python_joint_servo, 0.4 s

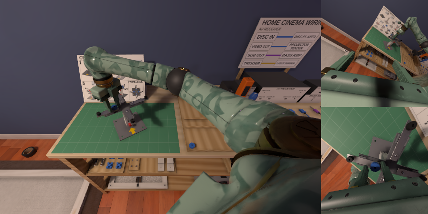R joints 88 21 -70 70 120 -127 -110, 589 -144 164, 0 0 -100, 36 -93 0, 37. L joints -31 45 82 140 -91 96 -30, 292 367 317, 67 -56 -49, -46 -83 32, 110. Torso joints 312. Base. Head -40 43. Camera 141 -53 531, 57 -47 -68, -64 -77 0
right.servo_j([1.529, 0.362, -1.223, 1.214, 2.087, -2.212, -1.927])
right.gripper.move(0.037)
left.servo_j([-0.540, 0.793, 1.435, 2.446, -1.582, 1.673, -0.517])
left.gripper.move(0.110)
torso.move(0.312)
base.move(0.000, 0.000, 0.000)
head.move(-0.689, 0.743)

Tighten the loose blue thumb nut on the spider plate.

right.servo_j([1.527, 0.364, -1.219, 1.221, 2.082, -2.215, -1.954])
right.gripper.move(0.000)
